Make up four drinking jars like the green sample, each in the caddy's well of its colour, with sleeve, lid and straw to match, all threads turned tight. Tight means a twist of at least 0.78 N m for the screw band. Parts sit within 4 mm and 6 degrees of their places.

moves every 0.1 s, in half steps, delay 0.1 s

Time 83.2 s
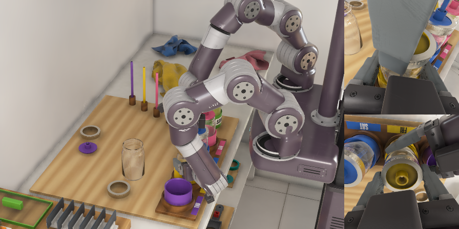C532 R519766619500600500487500401072e553651637 L518778621472534590595500530074e509694566

R502500500498614500500
R502500500498616500500 L502500502
R502500500498616502500
R502500500498616502500
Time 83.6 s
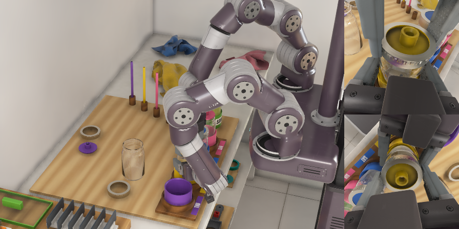C532 R519766619500600500419501441072e553651637 L518778621472534590595500530074e509693566

R502500500498614502500
R500500500498614502500
R500502500498614502500
R502502500498614502500
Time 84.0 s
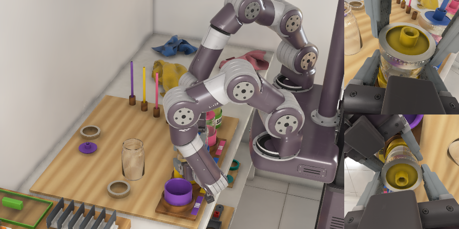C532 R519766619501600501402500520072e553651637 L518778621472534590596500530074e509694566

R502502500498614502500
R502502500498614502500
R502502500498612502500
R502502500498614502500
